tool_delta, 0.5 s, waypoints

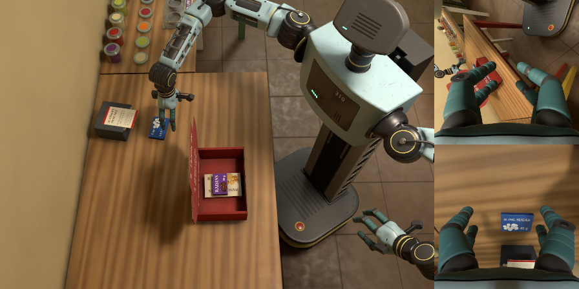R -195 1241 775, 0 100 0, -14 0 -99, 107, tips 18 -62 131, 19 62 131, -19 62 131, -19 -62 131. L 384 1123 326, -38 71 60, 37 71 -60, 32, tips 18 24 131, 19 -24 131, -19 -24 131, -19 25 131. Base. Camera 2184, -2 89 46, 100 3 0

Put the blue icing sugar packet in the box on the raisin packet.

R447528513499500500501t500500500i500500500m500500500r500500500 L501500500500500500501t500499500i500500500m500500500r500500500 B500500500
